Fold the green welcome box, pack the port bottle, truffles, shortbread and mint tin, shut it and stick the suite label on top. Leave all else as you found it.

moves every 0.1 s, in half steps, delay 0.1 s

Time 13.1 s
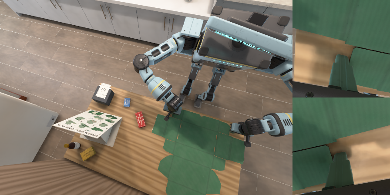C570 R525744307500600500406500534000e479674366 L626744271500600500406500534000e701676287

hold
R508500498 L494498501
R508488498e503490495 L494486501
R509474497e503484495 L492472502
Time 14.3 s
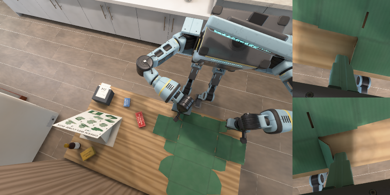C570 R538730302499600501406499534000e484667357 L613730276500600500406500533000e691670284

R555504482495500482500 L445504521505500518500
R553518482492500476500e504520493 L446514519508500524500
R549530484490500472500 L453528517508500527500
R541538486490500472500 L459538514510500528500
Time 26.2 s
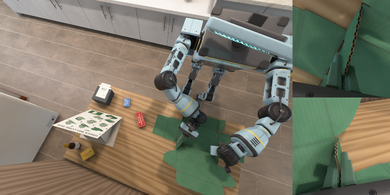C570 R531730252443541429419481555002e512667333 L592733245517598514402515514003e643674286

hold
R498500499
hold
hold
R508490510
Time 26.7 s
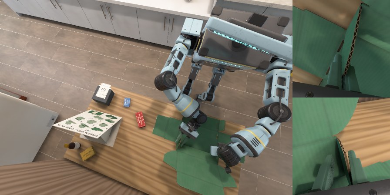C570 R531730252442541430419481556025e513668333 L592732245517598514402515513003e642674286

R528466538501498498500
R538450562503496495504
R529454572512492486500
R514468569519488479504 L500502500496500502500
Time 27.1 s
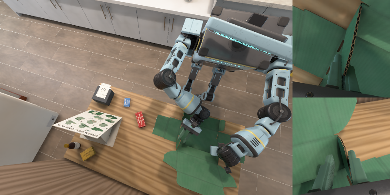C570 R536725258443542429418482555025e511663334 L592732245517597514402515513003e642674286

R502480562523488477500 L501506503487500506500
R498488557524488475504 L501508506480500508500
R500490558522486474500 L503510507476500511500
R504494563524486475500e446480555 L503510507477498509500
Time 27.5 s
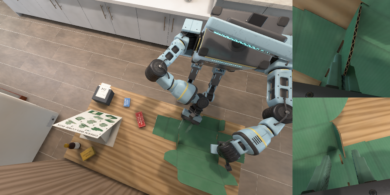C570 R538719272457560432412488545037e498655344 L592733246515599508402514513002e649674284

R512504573526488476500e459488547 L501510506477498509500
R522516582526492479500e468494537 L501510506477500509500
R534530590526496483500e483502518 L501510506479500510500
R535530577521500490503 L501512506479500510500
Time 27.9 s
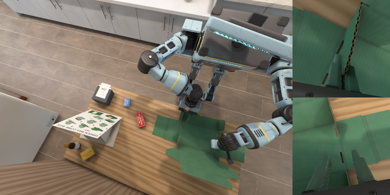C570 R541719287476577441406498535037e489653355 L593735247509599490401510510002e659673282

R521518541512500496500 L501512506479500510500
L499510504482500509500
L499506502489500505500
hold
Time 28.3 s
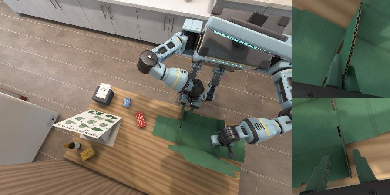C570 R546724299482585450406500534040e489654355 L593738248502596473401504509002e666673281

hold
hold
hold
R494520501485500504500
R490538501470498509500
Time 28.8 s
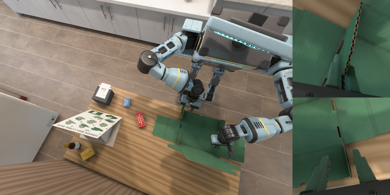C570 R546724299482585451406500534040e489654355 L593738248502596472401505509002e666673281

R490546501466496511500
R492542502466496511500
R496534502473498508500
R498526499479498506500
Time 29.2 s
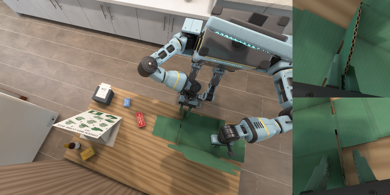C570 R544733299477570432405500532040e488664353 L593738248502596472401505509002e666673281

R503526499482498505500e520514477
R502526501482500505500e558454445 Le504494501
R498514499488500504500e562438450
R495502497e531464479
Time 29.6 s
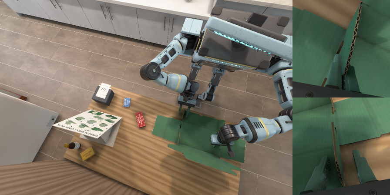C570 R544738300475559424405501531040e494664346 L593738248502596472401505509002e666672281

Re504492498
R497500501502500501460
hold
hold
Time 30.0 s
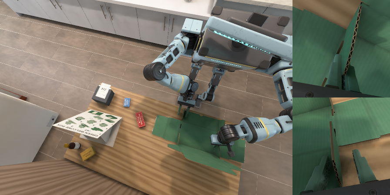C570 R544739299474556421405500531040e498660344 L593738248502596472401505509002e666672281

hold
hold
R499502502
hold
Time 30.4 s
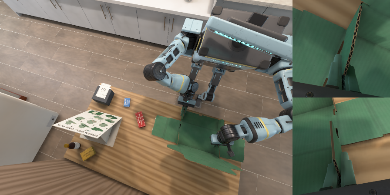C570 R544739299474556421405500531002e498660343 L593738249501596472401504510002e666672281

hold
R497498501515502496500
R497494498529502493500e475470527
R496490495533502491500e464478536
R496492495533502491500e469492532
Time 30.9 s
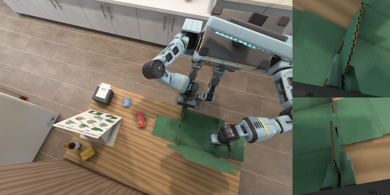C570 R544738299476564427405500531002e496656346 L593738249501596472401504510002e666672281

R496492495533500491500e474490528
R496492495533502491500e488480518
R496496495536502490500
R496496492536502490500
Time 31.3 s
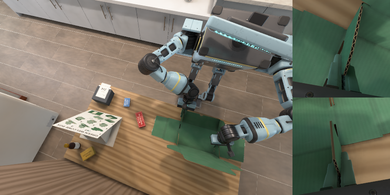C570 R543736297482581444405500531002e491654352 L593738249501596472401504510002e666672281

R496494492536502490500
R496494492534502492500
R496496492534502492500
R497496491534502492500
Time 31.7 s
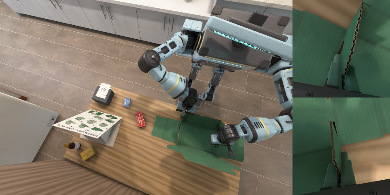C570 R542735295489593466405500531002e492649353 L593738249501596472401504510002e666672281

R497498491534502492500
R497498491534502492500
R496500492534502492500
R496500492534502492500
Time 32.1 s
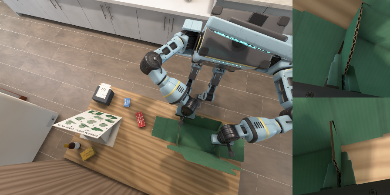C570 R542734293496599487405500531002e494651350 L593738249501596472401504510002e666672281

R496500492534500492500
R495500489534500492500
R495502489534502492500e533522469
R497502491533502491500
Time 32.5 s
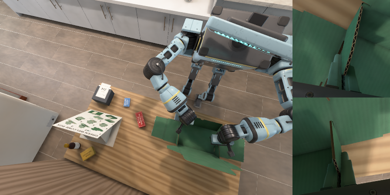C570 R541733291505599514405500531002e498656344 L593738249501596472401504510002e666672281

R497504491533500491500
R497504491534500492500
R497504491534500492500
R496504492532500492500 L501502498
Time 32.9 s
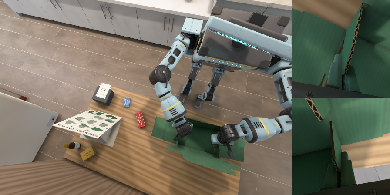C570 R540734288513592538405500531002e506663337 L593738249502596472401505510002e666672281

R498504496519500496500 L501508498489498505500
L502512501480498508500
L503514502477498509500
L502514501479498510500
